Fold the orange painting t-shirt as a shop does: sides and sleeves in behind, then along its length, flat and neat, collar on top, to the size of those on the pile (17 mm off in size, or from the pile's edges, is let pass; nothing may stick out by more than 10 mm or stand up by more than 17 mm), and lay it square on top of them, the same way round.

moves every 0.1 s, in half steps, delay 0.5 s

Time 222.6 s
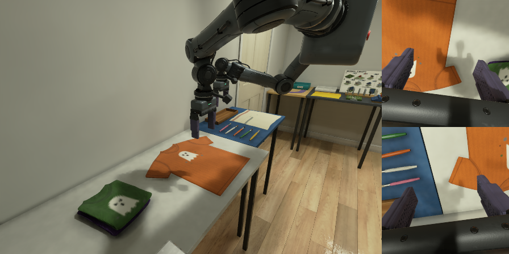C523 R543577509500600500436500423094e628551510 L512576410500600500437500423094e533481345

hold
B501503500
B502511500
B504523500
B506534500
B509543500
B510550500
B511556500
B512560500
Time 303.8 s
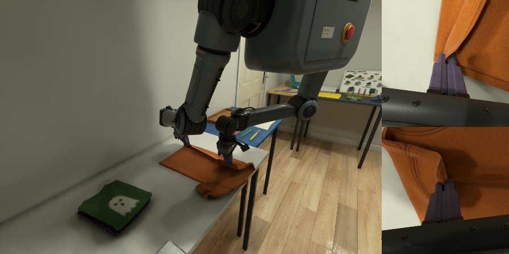C523 R543627431514597519443523421003e621563442 L493633492522592531446538425004e499558396

hold
hold
R501496501 L501498501503500500500
R504494504 L503496503
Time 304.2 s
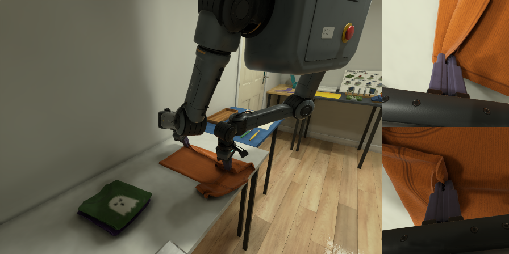C523 R542633430515597521444526421003e618563444 L492634491525591534447542426004e499558395

R505494506 L504496504503500497500
R505494509 L505496506504500496500
R505496509503500500500 L503498506504500496500
R507502507503500497500 L503502503504500496500
R505506509503500497500 L501502504
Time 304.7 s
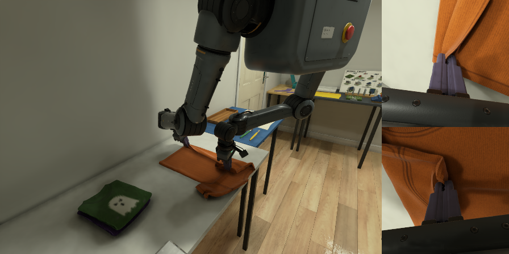C523 R542632430515597520444525421003e618563444 L492634492525590535447543427004e499558395

R504508507503500497500 L501504504503500497500
R505508506 L503504503506500497500
R504508504501500499500 L501504501
L500504500501500499500
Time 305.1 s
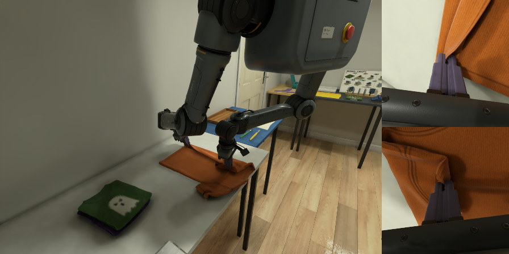C523 R544632432515596521444526422003e619563445 L493633493527589538448546428004e499558395

hold
L500500500
hold
hold
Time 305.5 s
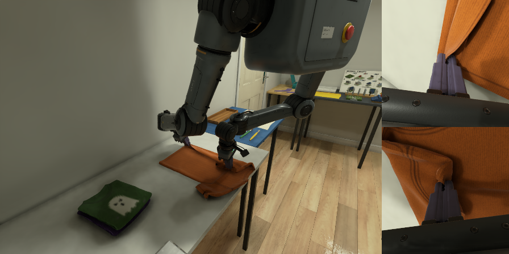C523 R544633434517596523444529422003e619563446 L494634493529587540449550430004e500558395

hold
R500490500 L500498500499500501500
R501482501 L501496501
R501478501499500501500 L501494501499500501500
R501478504 L501494501497500503500
R500476503499500501500 L501494501497500503500
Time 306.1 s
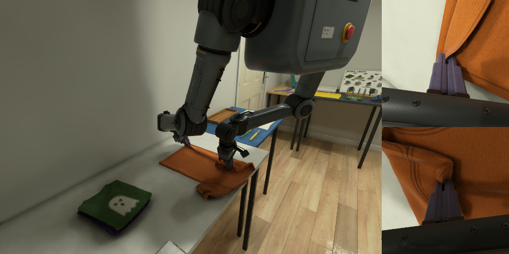C523 R545634434517596523444529422003e619563446 L494634493529587541449550430004e499558395

R500476503499500501500 L500492503497500503500
R504474504499500501500 L501494501496500501500
R504474507499500501500 L504494504
R506472510499500501500 L504492504497500503500
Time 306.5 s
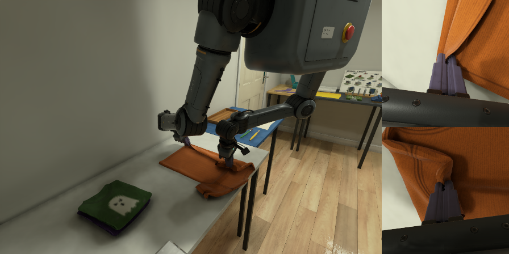C523 R545630434517596523444528422003e620563445 L494633494529587540449549429004e500558395

R508470512497500503500 L503490506496500504500
R513468518497500503500 L504490507497500503500
R514468522497500503500 L505492509497500503500
R516472524496500501500 L507494507497500503500
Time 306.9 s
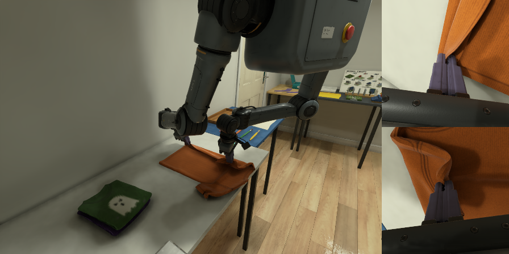C523 R545625435515596521444526422003e623563443 L494632494527589537448546428004e500558396

R517474525496500501500 L505494506497500503500
R520476528497500503500e524500482 L504494504
R521480530 L503496503
R517484525499500501500 L503498503
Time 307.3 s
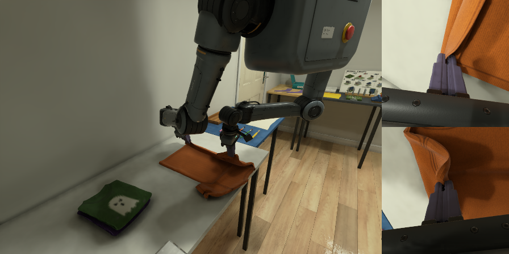C523 R547618438513597519443523421003e627564441 L495630495525590535447543427004e500558397

R510488518497500503500 L500498503
R500500503500500500500 L497500500
R489510488 L497504497501500499500
R483518478503500497500 L495506494503500497500
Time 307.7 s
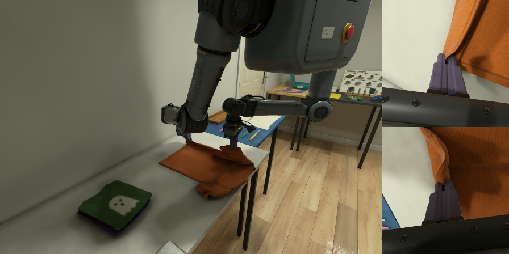C523 R551612443511598516443520420003e633564437 L496629497524591533446541426004e501557399

R480526472503500497500 L495506491503500497500
R479528473503500497500 L496508493503500497500
R482526476503500497500 L496508496503500497500
R484528479503500497500 L496508496503500497500
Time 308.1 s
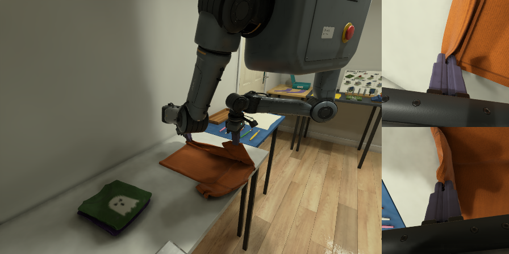C523 R553610447511598515443518420003e635563436 L497628497524591533446541426004e501557399

R484530482504500499500 L497506494503500497500
R487528485504500499500 L497506494503500497500
R491528487503500497500 L497508497
R492526488 L497508497503500500500
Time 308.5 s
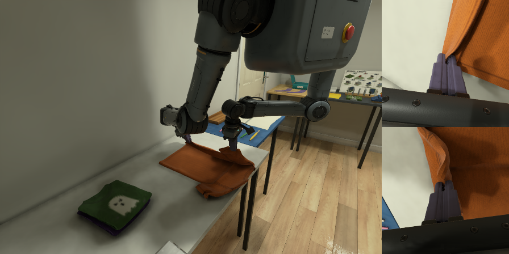C523 R549615441513598517443522421003e630564439 L495630496526590535447544427004e501558397

R492524491501500499500 L497506497504500499500
R493524493 L499504499
R495522494501500499500 L499504499501500499500
R496522496501500499500 L499504499501500499500
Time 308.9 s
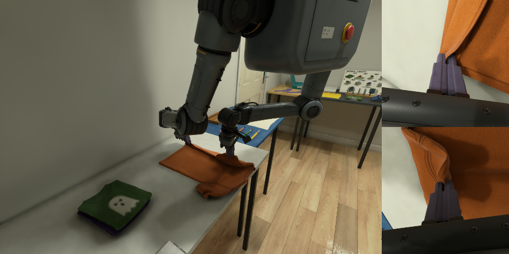C523 R546621437514597521443525422003e625563443 L495631494527589537448546428004e500558396

R496522496501500499500 L497506497
R497520497501500499500 L499506499501500499500
R499518499 L500504500
L500502497501500499500
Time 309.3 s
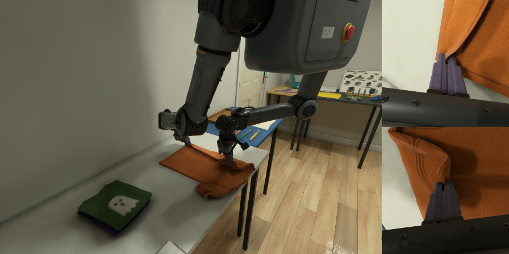C523 R544627435516596522444527422003e621563444 L494633494528588539448548429004e500558395

R500504500
L500500500
hold
hold
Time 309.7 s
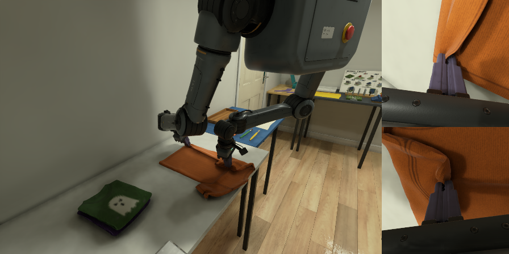C523 R543632434517596523444529422003e618563445 L494634494529587540449549430004e500558395

hold
hold
R499500499497500503500 L496500496490500506500
R497500497493500507511 L492500491481500514510
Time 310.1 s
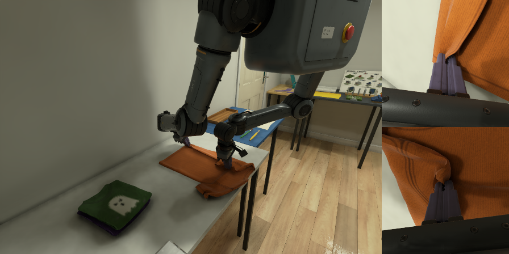C523 R543634434517596523444529422003e617563446 L494634493529587541449550430004e500558395

R499502496487500509500 L495500494479500516500
R500504494485500510523 L496500496479500516520
R498504491485500510500 L496500496478500517500
R495502491485500510518 L495502494476500516532
R492502488488500511500 L495502491478500514500
R491502484490500509511 L494502490479500516517
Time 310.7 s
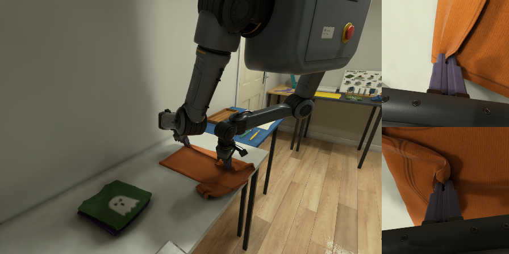C523 R543633434515597520443525422003e619563446 L493634492525591534447542427004e499558396

R488502481488500508500 L491502487481500514500
R488502481490500506503 L490502485484500512506
R488500478496500504500 L490500485488500508500
R487500477 L491500487493500507500
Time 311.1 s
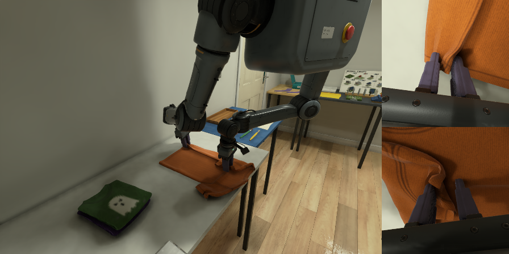C523 R542634432507599509442511419040e624563443 L492634491513597518443522421029e499556401

R486500478 L491500487496500504500
R486496478 L491496487
R487484479 L491484490
R491472484 L492472488500500500503
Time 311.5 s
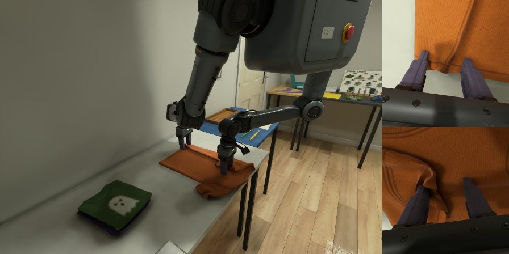C523 R540635428501600501441501419054e626564440 L490635488503600504441505419052e499554405

R495458491 L492456488
R499444499 L491446484
R505438509 L487438479
R510440515 L485440474
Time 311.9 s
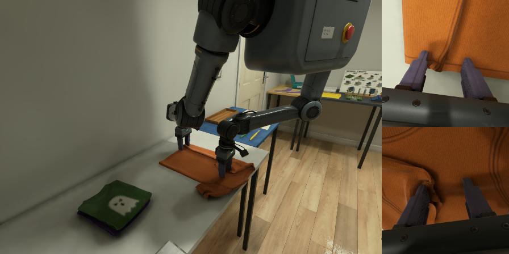C523 R537634423500600501441500419054e623564439 L488634485500600500441500419052e499555404

R509464510 L491464481
Le511498509
R499500501500500500500
hold
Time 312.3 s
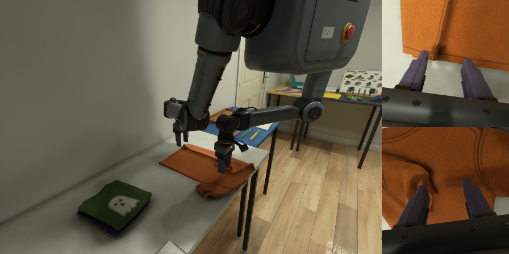C523 R536625421500600500441500419054e623564435 L486625482500600500441500419055e503557402

R501502501500500500487
R505506509499500501500
R510512518499500501472
R514516522499500501500
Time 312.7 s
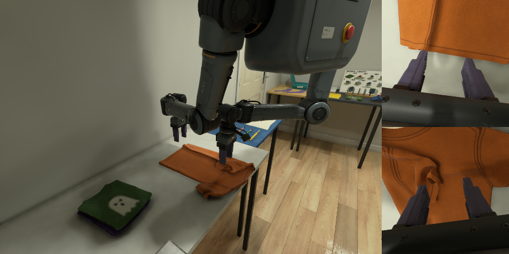C523 R537617423500600500441500419054e625564431 L484617478500600500441500419055e511558402

R514520522497500503472
R516522524496500501500
R517522525496500501488
R514524525496500504500
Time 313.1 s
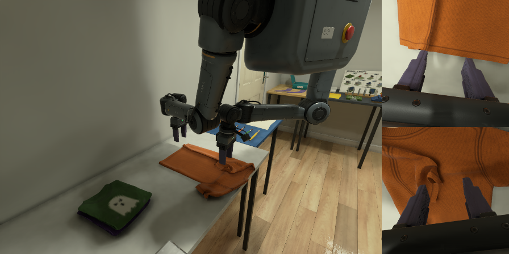C523 R537617424499600500441499419054e626564431 L484617479500600500441500419055e511558403

R514528522496500504500
R512530516496500504500
R506528513
R505530509499500501500e500500518
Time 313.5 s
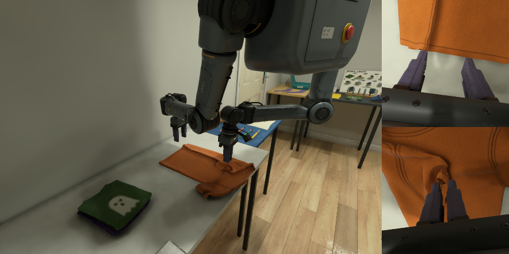C523 R541622429498600497442497419012e630564431 L484617479500600500441500419055e511558403

R504530507e499500523
R504526504e500500518
R501520501
R497516497
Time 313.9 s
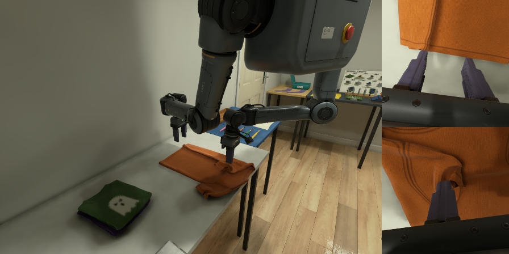C523 R544628434496600494442492419000e634564431 L484617479500600500441500419055e511558403

R496512496
R496508493
R495504491499500501514
R494502490
